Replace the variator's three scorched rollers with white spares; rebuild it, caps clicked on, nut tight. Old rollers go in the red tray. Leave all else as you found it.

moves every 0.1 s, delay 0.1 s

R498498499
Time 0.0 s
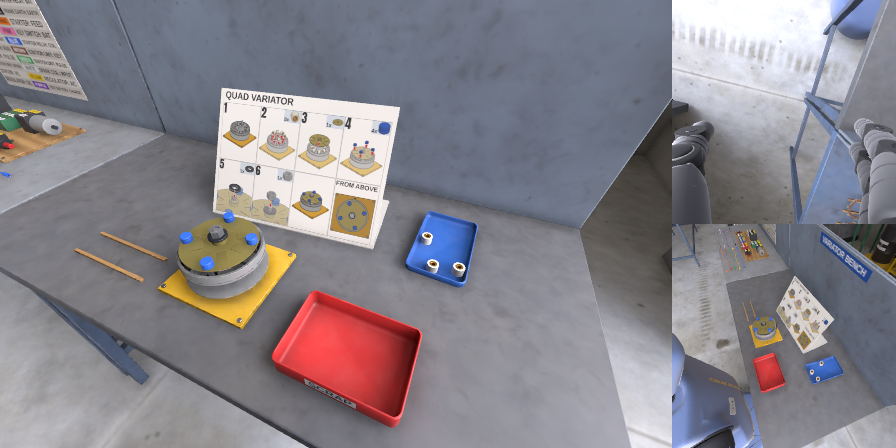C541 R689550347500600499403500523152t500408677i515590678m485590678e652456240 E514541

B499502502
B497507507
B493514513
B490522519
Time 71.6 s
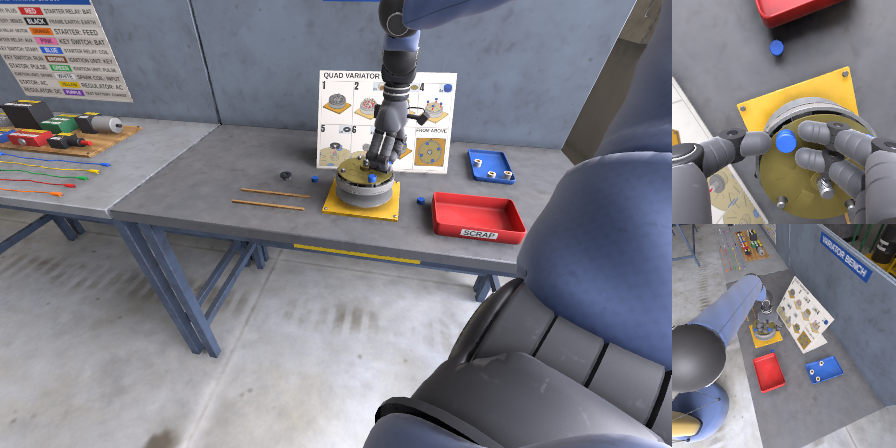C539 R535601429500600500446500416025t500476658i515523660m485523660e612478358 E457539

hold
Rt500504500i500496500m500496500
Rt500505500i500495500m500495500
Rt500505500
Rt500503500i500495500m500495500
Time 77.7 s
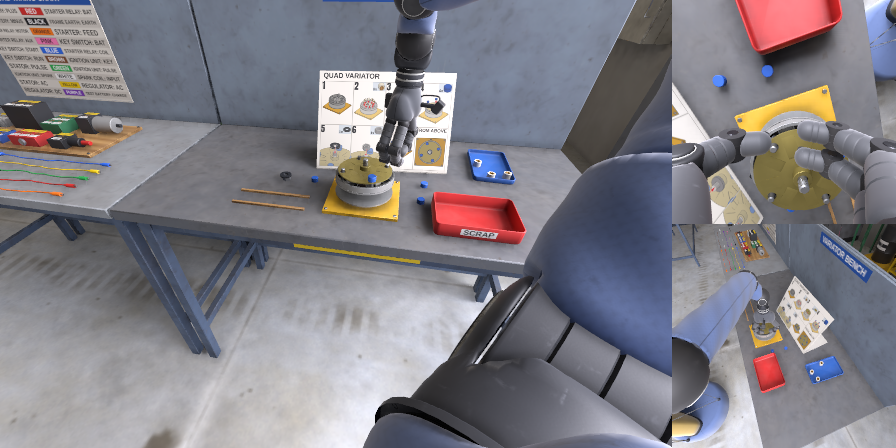C539 R534593419500600499446499416024t500476658i515522660m485522660e616474351 E457539

R464506475e489501511
R478509484501500501500e494506511
R490507492
hold
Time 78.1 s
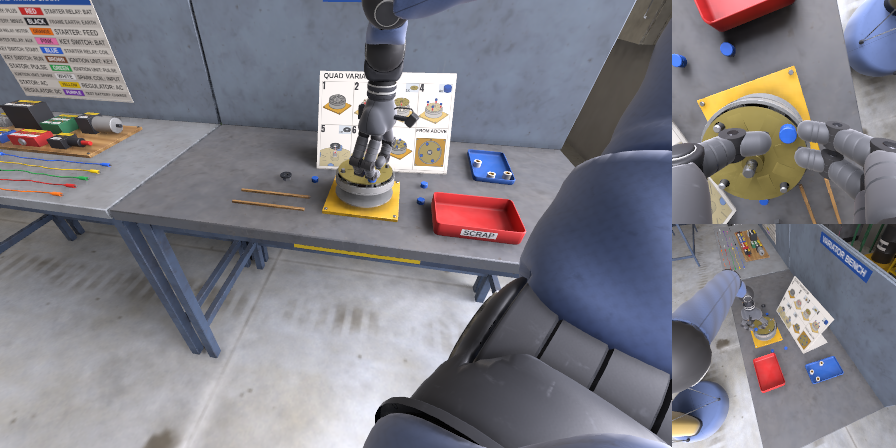C539 R524596411501600501446501416024t500476658i515522660m485522660e612473354 E457539

hold
hold
R499504499
R499509500
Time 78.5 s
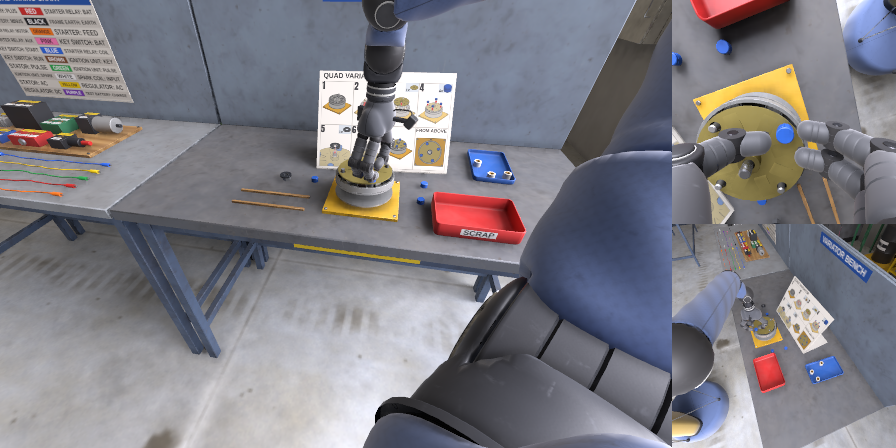C539 R523596411500600501446500416024t500476658i515522660m485522660e612474354 E457539

R500511500
R500510500
R500505499
hold
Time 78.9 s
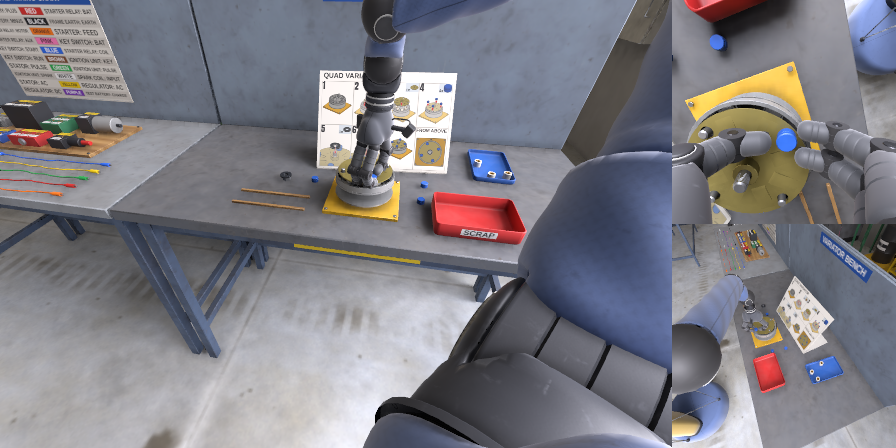C539 R523601412499600500446500416024t500476658i515522660m485522660e612476357 E457539

hold
Rm500501500
hold
R501499498
hold
R501499498t500500501
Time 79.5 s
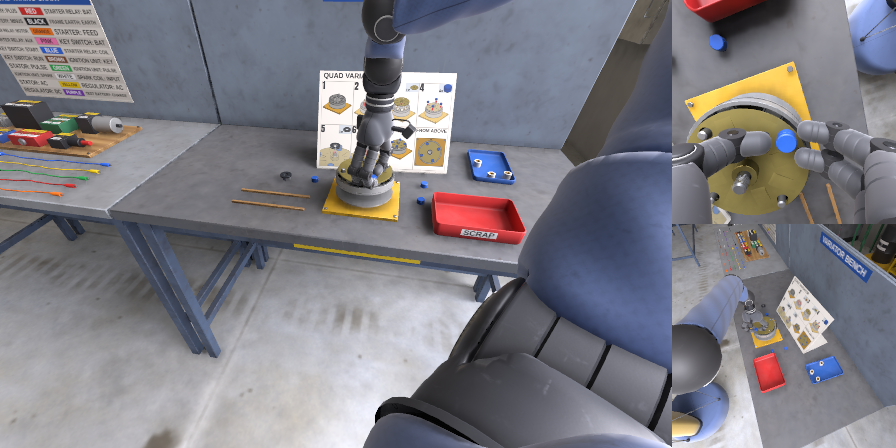C539 R523601411499600501446500416024t500476658i515522660m485522660e612476357 E457539

hold
R500499498
hold
Rt500505500i500495500m500495500
hold
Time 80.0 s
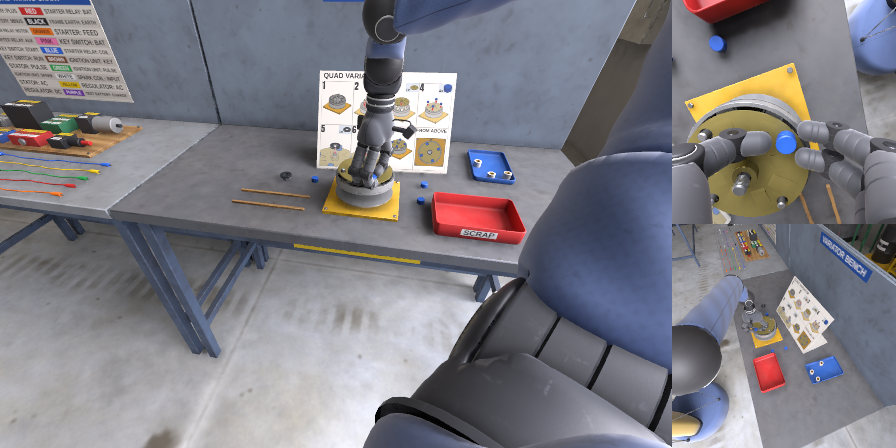C539 R524601411499600501446500416024t500476659i515522660m485523660e613476357 E457539

Ri500495500m500495500
Rt500503500i500495500m500495500
Rt500503500i500495500m500495500
Rt500498500i500495500m500495500
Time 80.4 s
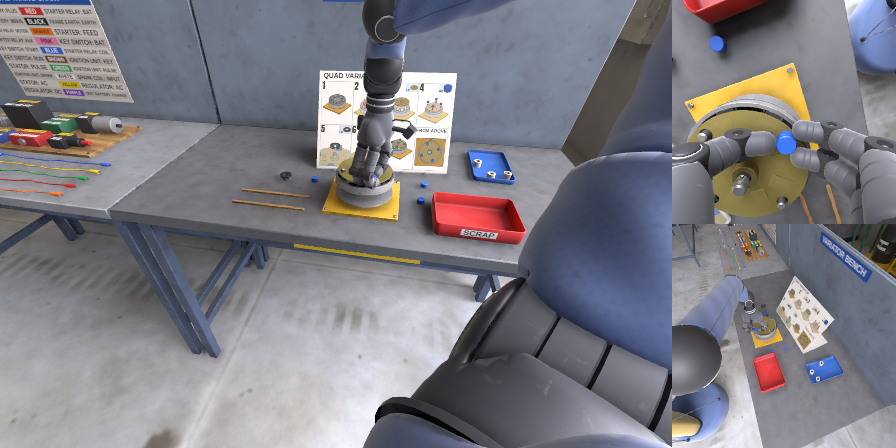C539 R524601411499600501446500416014t500481658i515517660m485517660e613476357 E457539

Ri500494500m500501500
Rt500503498i500497498m500497498
Rt500510495i500493495m500493496
Rt500515493i500490493m500489494
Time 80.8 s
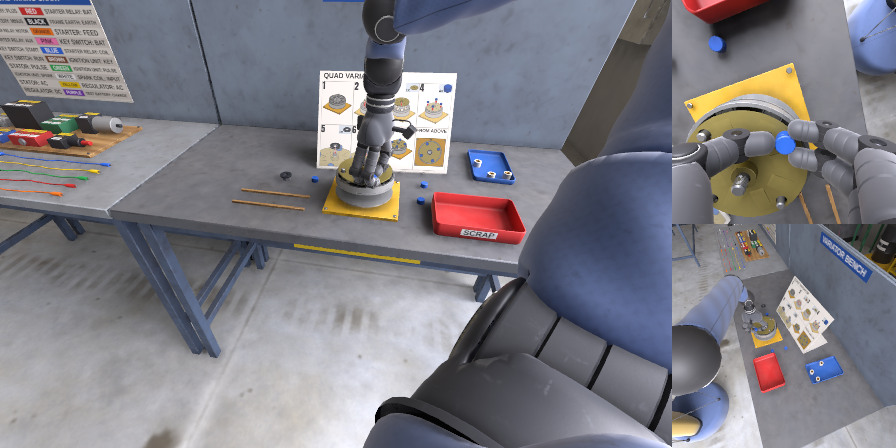C539 R524601411499600501446500416012t500480658i515513661m485516660e613476357 E457539

R500497499t500511495i500491495m500491496
R500494499t500509496m500492497
R500491498500500499500t500509495i500490495m500491496
R500489498t500510495i500489494m500489495
